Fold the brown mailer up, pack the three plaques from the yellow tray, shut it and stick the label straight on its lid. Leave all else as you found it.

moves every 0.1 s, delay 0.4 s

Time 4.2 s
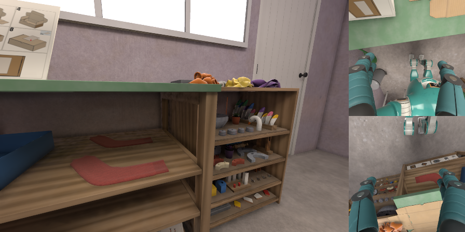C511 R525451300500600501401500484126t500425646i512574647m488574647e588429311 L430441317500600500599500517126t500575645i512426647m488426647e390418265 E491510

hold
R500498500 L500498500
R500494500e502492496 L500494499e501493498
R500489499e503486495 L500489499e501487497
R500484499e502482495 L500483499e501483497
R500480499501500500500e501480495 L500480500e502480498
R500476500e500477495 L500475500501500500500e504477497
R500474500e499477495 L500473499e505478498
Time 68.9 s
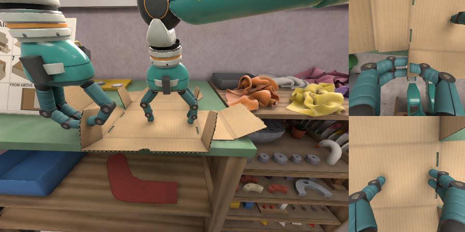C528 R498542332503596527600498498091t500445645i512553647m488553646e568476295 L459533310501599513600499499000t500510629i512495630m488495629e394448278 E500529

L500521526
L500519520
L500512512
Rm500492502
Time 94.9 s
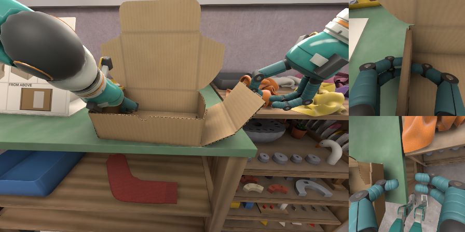C529 R556528328468586540592537493029t500476629i512523631m488523630e630469256 L460541339496569573599512495004t500514629i512492632m488493631e398467282 E500529

R467489505504502499500t500499501
R467493506504501500500
R467498508505502500500
R468505508507503501500
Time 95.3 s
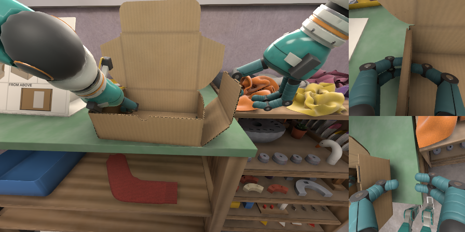C529 R540526327469583546591540489029t500476629i512523631m488523630e622474267 L460541339496569573599512495004t500514629i512492632m488493631e398467282 E500529

R468509508509504501500
R472513507511505500500
R477513507513506499500
R487518504511505495500 L500504500
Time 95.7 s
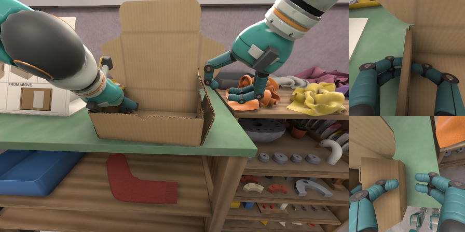C529 R527524329471581551591540489030t500476630i512523631m488523630e615477274 L460541340495569572599512495004t500514629i512492632m488493631e398467282 E500529

R496522502508504489500t500497502
R500520502506503485500
R501516502505502483500m500498500
R502513502503501481500
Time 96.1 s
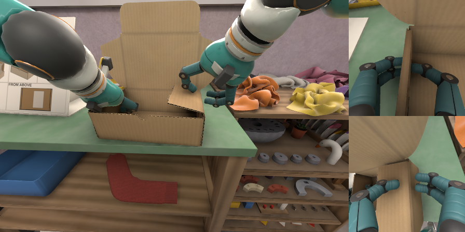C529 R515528333476570567590542489029t500477628i512523631m488524631e602489281 L460541340495569572599512495004t500514629i512492632m488493631e398467282 E500529

R504510502501501482500m500498500
R503506501500501489500t500501500
Rt500502500
R502502500500500499500m500501500
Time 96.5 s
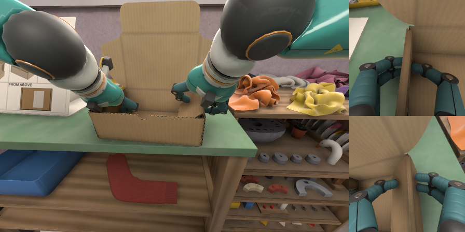C529 R515535334493567574597522489032t500474630i512523631m488524631e592491285 L460541340495569572599512496004t500514629i512492632m488493631e398467282 E500529

Rt500503500m500501500
hold
hold
Rt500502499
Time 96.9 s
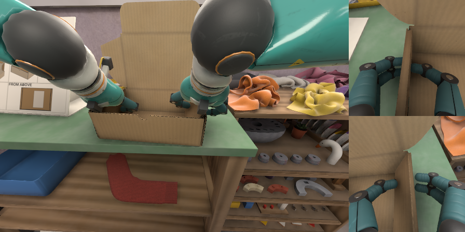C529 R516537334503567574599510488031t500474630i512523631m488522630e589491287 L460541340495569572599512496004t500514629i512492632m488493631e398467282 E500529

Rt500502499
hold
Rt500502499 Lm500512492
R501501501500500499500t500501499i500496500m500496500
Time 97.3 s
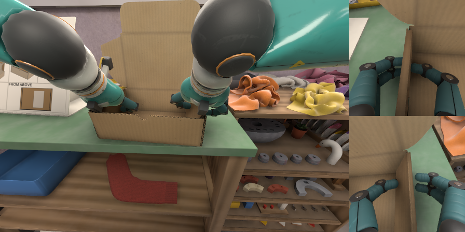C529 R516537334503567574599509488031t500475630i512523631m488523631e589491287 L460541340495569572599512495004t500514629i512492632m488493631e398467282 E500529

R504502502499500495500i500495500m500495500
R507502502499500491500t500500499i500495500m500495500
R505502502499500493500t500501500i500495500m500495500
Rt500501500i500495500m500495500
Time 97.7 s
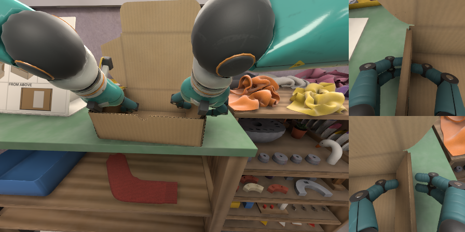C529 R516537334503567574599509488030t500476630i512522631m488523631e589491287 L460541340495569572599512495004t500514629i512492632m488493631e398467282 E500529

Ri500495500m500495500
Ri500495500m500495500
Ri500495500m500495500
Ri500495500m500495500
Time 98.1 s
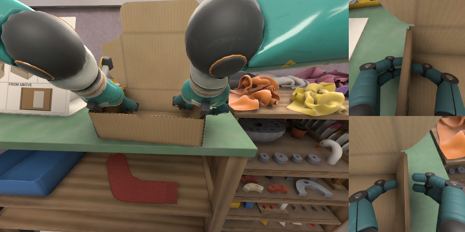C529 R518537335509567574599500488025t500475630i512517631m488517631e587490288 L460541340495569572599512495004t500514629i512492632m488493631e398467282 E500529

Ri500495500m500495500
Ri500500499m500498500
Rt500510497i500496497m500497497
Rt500516494i500492495m500493495
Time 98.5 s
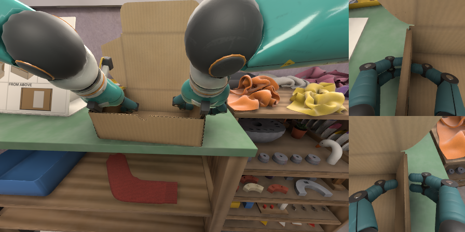C529 R518538335509567574599500488019t500475630i512511631m488511631e587490288 L460541340495569572599512495004t500514629i512492632m488493631e398467282 E500529

Rt500519491i500488493m500489493
hold
Rt500517491i500487494m500487494
hold
hold
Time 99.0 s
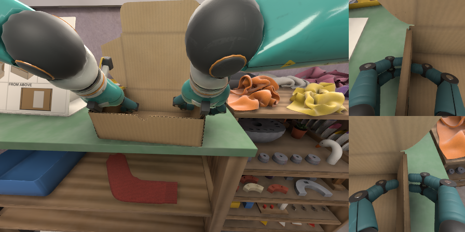C529 R518538335509567574599500488014t500478630i512509630m488509630e587490288 L460541340495569572599512495004t500514629i512492632m488493631e398467282 E500529

Rt500516490i500487493m500488493
R499501501500501499500t500512492i500490495m500491495e495494503
R499501502500505496500e486488508
R499504502499506495500t500514491i500489494m500490494e483488509
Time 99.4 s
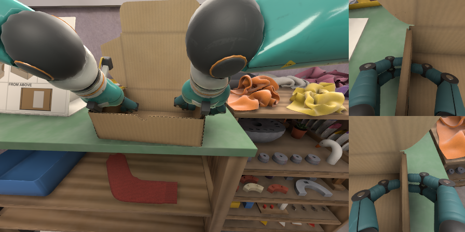C529 R519538335509567574599500488010t500481630i512508630m488508630e587490288 L460541340495569573599512495004t500514629i512492632m488493631e398467282 E500529

R500508502t500515490i500488493m500488493e489493505
R500511501t500515491i500487493e494496503
R499513500i500488494e495498502
R499513500e496500501
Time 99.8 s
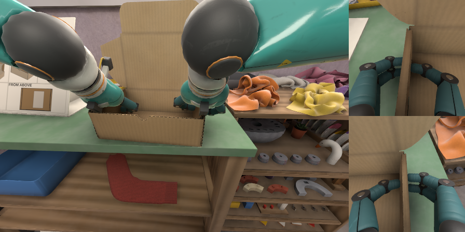C529 R518538335512567573599498485010t500481630i512508631m488508630e585487289 L460541340495569573599512496004t500514629i512492632m488493631e398468282 E500529

hold
hold
hold
R498514499t500508496i500492496m500492497
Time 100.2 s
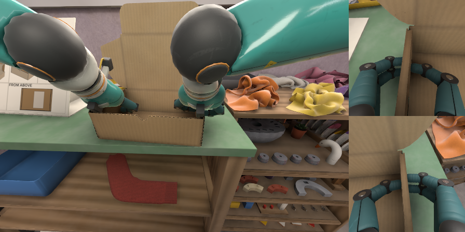C529 R519539336516566573598496482005t500485627i512506629m488506628e582484291 L460541340495569572599512496004t500514629i512492632m488493631e398468283 E500529

R498517499t500505498i500494498m500494498
R498519499t500503499i500496499m500496499
R499519499t500501500i500497499m500497499
R499518500t500500501i500497499m500497499
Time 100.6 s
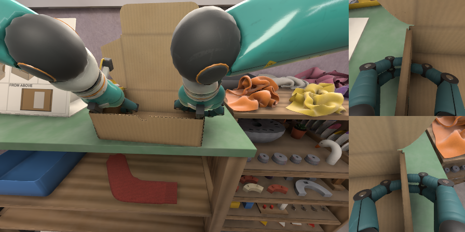C529 R519540336516567573598496482004t500485627i512506629m488507629e582483291 L460541340495569572599512496004t500514629i512492632m488493631e398468283 E500529

Rt500499501i500497499m500497499
Rm500497500
Rt500498501
Ri500497500
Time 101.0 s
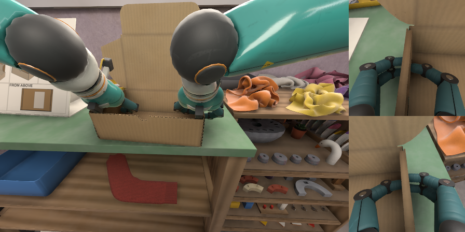C529 R519541335516569570598496482006t500485627i512508630m488508630e582484291 L460541340495569572599512496004t500514629i512492632m488493631e398468283 E500529

Rm500497499
Ri500497499
Ri500497499
hold
hold
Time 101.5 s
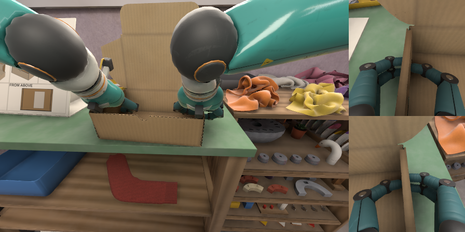C529 R518541335515571569598496482009t500483629i512509631m488509631e582484291 L460541340495569572599512496004t500514629i512492632m488493631e398468283 E500529

Rt500499500
hold
hold
hold
hold
hold
Rm500498499
hold
hold
Rm500497499
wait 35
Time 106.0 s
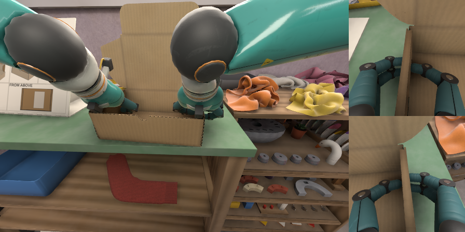C529 R518541335515570569598496482010t500482629i512509631m488509631e582484291 L460541340495569572599512496004t500514629i512492632m488493631e398468283 E500529

R501509501t500501500 L500503501t500489493i500512493
R501504501t500503499i500495498m500495498 L500501501t500490494i500511494m500511493
R499501502500500500500t500506497i500493496m500493496 L500501501500500500500
hold
Rt500505498i500492497m500492497
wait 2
R500501498504499499500t500506497i500493496m500493496 L502500499503501500500t500491495i500510494m500510494
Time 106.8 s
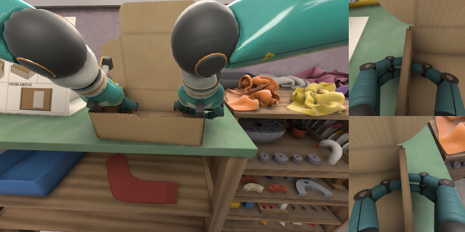C529 R519541335515572567598496482006t500485628i512507630m488508630e582483291 L460541340494570571599512496004t500514629i512492632m488493631e398467282 E500529

R500500498507499498500e496496502 L503498499504502499500t500492495i500509494m500509494
R502501505506499498500e496489503 L504499505503501499500
R504503516e500490502 L506501514i500509495
R507504528501498500500 L509502524501499500500
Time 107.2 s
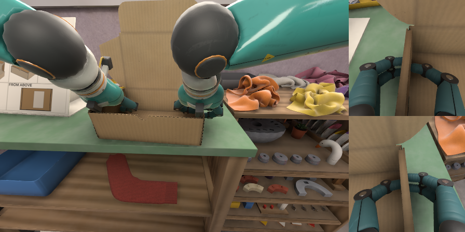C529 R519540335515570570598496483005t500485628i512507631m488507631e582483291 L460540340494568573599512496005t500514629i512492632m488493631e398468282 E500529

R509505535 L512502531500499500500t500493496
R509504539502498500500 L512501534500499500500
R509503540502497499500 L513501535501499499500
R509503541502497499500 L513500536501499499500e523502511
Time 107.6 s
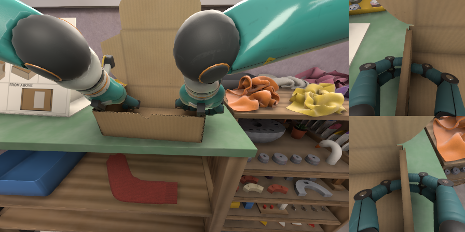C529 R520540341515567573599495484005t500485628i512507631m488507631e582479292 L462540345494566575599512497005t500514629i512492632m488493631e401468284 E500529

R509503541502497500500 L513500536501499500500
R508504539 L513500534501499500500
R507504536502498500500 L513500532501499499500
R506503530502498500500 L511500527
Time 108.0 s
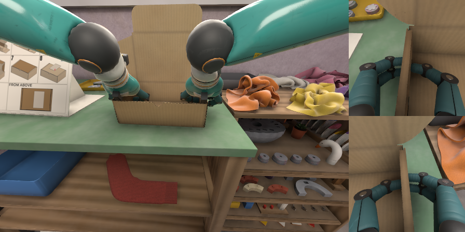C529 R525539358514567573599495486005t500485628i512507631m488507631e583477292 L465540360492566574599512500005t500514629i512492632m488493631e409469288 E500529

R504503523502498500500 L510500520501500499500
R502504514 L507500512
hold
hold
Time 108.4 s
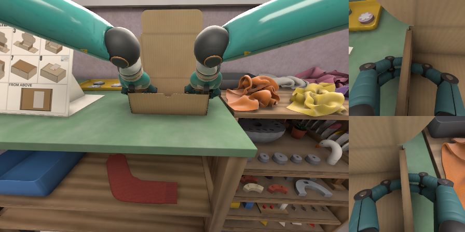C529 R528539371512567573599495488005t500485628i512507631m488507631e582477292 L469540372490566574599512502005t500514629i512492632m488493631e417471291 E500529

hold
R498503501501498501500t500504498i500494497m500495497 L504500501500502497500t500495497i500507496m500506496
R498502501501497502500t500501499i500498499m500498499 L504499502500503495500t500498499i500502499m500502499
R497500501502497502500t500499500i500501500m500501500 L503498502501504494500t500501500i500499500m500499500
R497499500502496502500t500497500i500502500m500502500 L503498502501505494500t500503500i500498500m500499500
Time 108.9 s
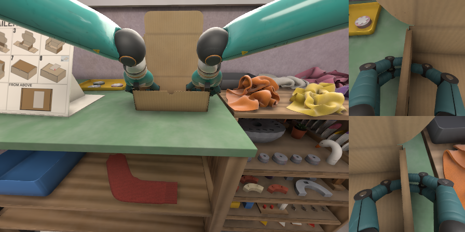C529 R529539376511567574599495490005t500485628i512507631m488507631e581477293 L470540376490566574599512503005t500514629i512492632m488493631e421472292 E500529

R497499500501496502500t500496500i500502500m500503500 L502499502500504494500t500504500i500498499m500498499
R498496500500497502500t500496500i500503499m500503499 L502497501499503494500t500505500i500497499m500497499
R499484497497498502500t500489502i500513498m500513498 L500485498496502496500t500511500i500487498m500488498
R500471493493499501500t500489501i500515497m500515498 L499471494493501499500t500512501i500482497m500482497
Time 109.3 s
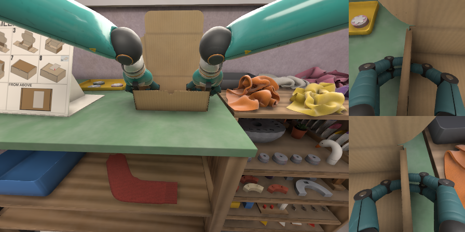C529 R529539376507566574600497493008t500484628i512509632m488509632e583477292 L470539377496566575600506500008t500515629i512490633m488490632e418472291 E500529

R501465491491500500500t500494501i500515499m500514500e504470500 L498464492491500501500t500507501i500487498m500486498e497468498
R503467489490500500500i500507500m500507500 L496467491490500501500i500495500m500494500e497469498
R511472481489500501500i500502501m500502501 L488471489487500500500m500500501
R520477471487500503500 L479477485483500499500t500499499
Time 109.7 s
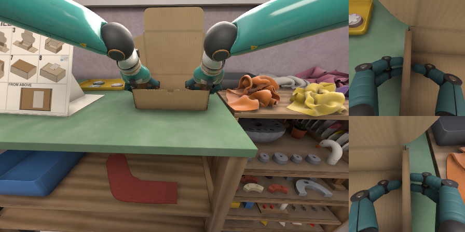C529 R528533375502568573600500497024t500476629i512517631m488517630e586472291 L471534377503569572600499496024t500523629i512482632m488482631e414467290 E500529

R523477466487500504500m500499500 L475477484482500499500i500501500m500501500
R524479465488500503500i500499500 L475478483481501499500
R526483465488499503500 L478482486481501500500
R528488465487499503500 L481486489481500501500
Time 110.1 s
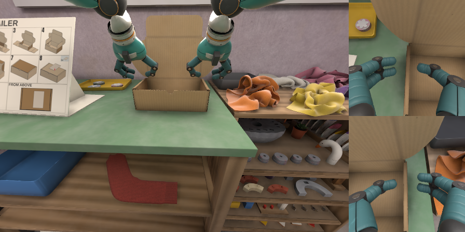C529 R531520368501579562600501497037t500473629i512527630m488527631e593461289 L467521372503580559600499496038t500528630i512473631m488473631e411455288 E500529

R530492465487500502500 L484491492480500502500
R531494465488500502500 L486492494481501503500
R532495465488499502500e527489474 L486493494481501503500
R529495468489499502500 L487493494482500503500
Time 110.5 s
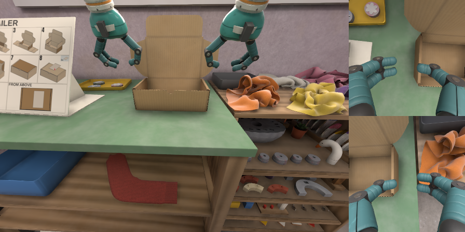C529 R540513354497587549600505497036t500473630i512526631m488526631e603455283 L458513365504592539600497495037t500527629i512474631m488474631e408451286 E500529

R518496480493500501500 L492495496488500502500
R507500492496500500500
hold
hold
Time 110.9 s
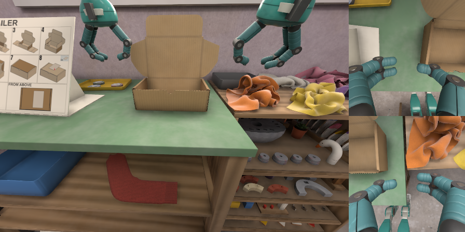C529 R555509337493594532600508497036t500473630i512526631m488526631e617450270 L450509361501600508600499495037t500527629i512474631m488474631e418451290 E500529

hold
hold
R501501500
R501500499
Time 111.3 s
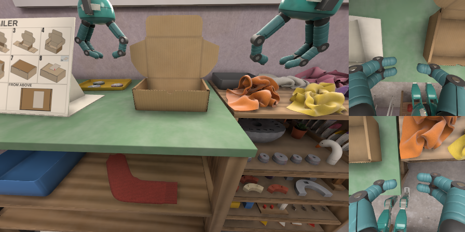C529 R558509333493596527600509497036t500473630i512526631m488526631e618450269 L449509360500600500600500495037t500527629i512474631m488474631e420451291 E500529

R501500498
L500500499
hold
hold
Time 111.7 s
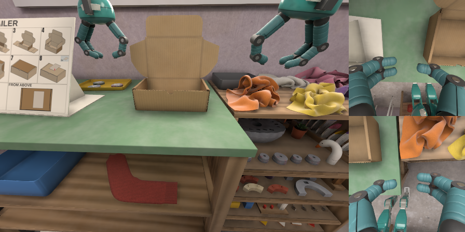C529 R558509333493596527600508497036t500473630i512526631m488526631e619450269 L449509360500600501600500495037t500527629i512474631m488474631e420451291 E500529

hold
B500501499
L499500499 B500501498
L498500499500499500500 B500502497
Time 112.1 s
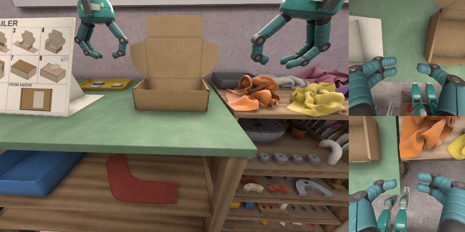C529 R558509333493596527600508497036t500473630i512526631m488526631e619450269 L449509359500600501600500495037t500527629i512474631m488474631e420451291 E500529

L498500498 B500503496
L499501498500499500500 B500504495
L498501498500499500500 B500505494
L497500497500499500500 B501505493
L497500496500498500500 B501506492
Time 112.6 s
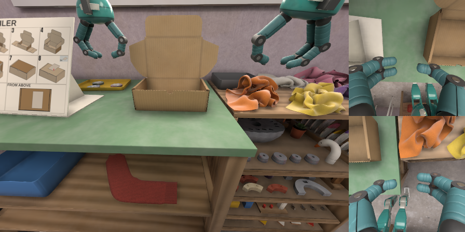C529 R558509333493596527600508497036t500473630i512526631m488526631e619450269 L449509359500600501600500496037t500527629i512474631m488474631e419451290 E500529

L497500496500498500500 B500507491
L497501496500498500500 B500508490
L495500495500498500500 B501508489
L496500495500498500500 B501509488
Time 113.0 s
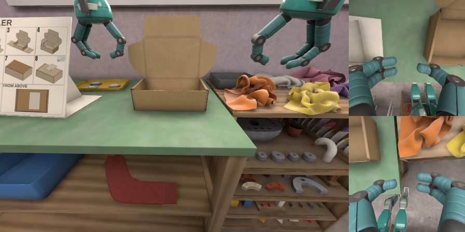C529 R558509333493596527600509497036t500473630i512526631m488526631e619450269 L448509358500600501600500498037t500527629i512474631m488474631e417450289 E500529

L496501495499497500500 B501509487
L496500494499497500500 B500510486
L495500494500497500500 B500511485
L495500493500497500500 B501512485
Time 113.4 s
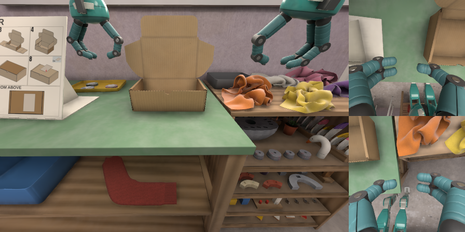C529 R558509333493596527600509497036t500473630i512526631m488526631e619450269 L446509356500600501600500501037t500527629i512474631m488474631e414450288 E500529

L495500493500497499500 B501512484
L495501493500497499500 B501513483
L495501492500496500500 B501513482
L495499491500496500500 B501514481
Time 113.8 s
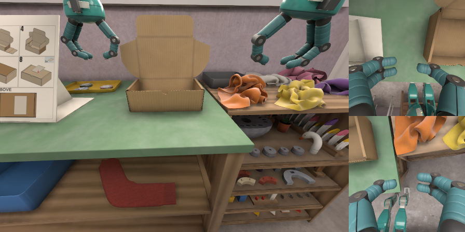C529 R558509333493596527600509497036t500473630i512526631m488526631e619450269 L444509353500600501600500506037t500527629i512474631m488474631e410449287 E500529

L495500491500496500500 B501514481
L495500491499496500500 B501515480
L494501491499496500500 B501515480
L495500491500496500500 B501516479
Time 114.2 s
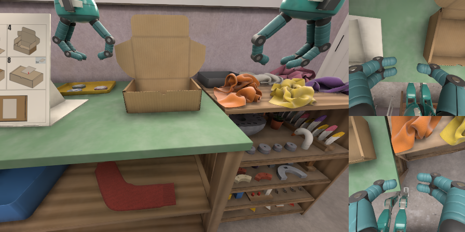C529 R558509333493596527600509497036t500473630i512526631m488526631e619450269 L443509350500600501599500511037t500527629i512474631m488474631e407449284 E500529

L495500490500496500500 B501516479
L495500490500496500500 B501516478
L495500489500495500500 B501517478
L495500489500495500500 B501517477
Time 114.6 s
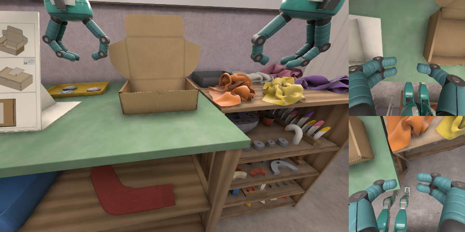C529 R558509333493596527600509497036t500473630i512526631m488526631e619450269 L440509346500600501599500517037t500527629i512474631m488474631e401448282 E500529

L495500489500496500500 B502517477
L495500489499496500500 B502517477
L496500490499495500500 B501517477
L496501489500495500500 B501518476
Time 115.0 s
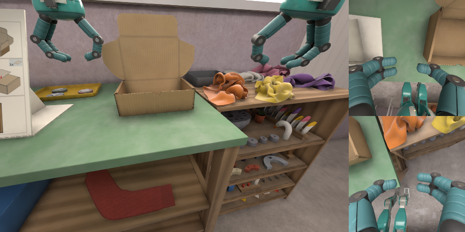C529 R558509333493596527600509497036t500473630i512526631m488526631e619450270 L438509342500600501597500523037t500527629i512474631m488474631e398447278 E500529

L496500488500495500500 B501518476
L496500488500495500500 B501518476
L496500488500495500500 B501518477
L496500488500496500500 B502518477
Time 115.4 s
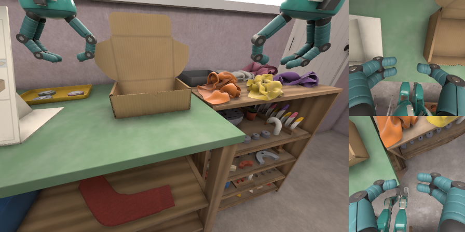C529 R558509333493596527600509497036t500473630i512526631m488526631e619450269 L436509336500600501595500530037t500527629i512474631m488474631e393446275 E500529

L496500489499496500500 B502517477
L497500489499495500500 B501517476
L498500488500495500500 B501517476
L498499488500496499500e493495491 B501517477
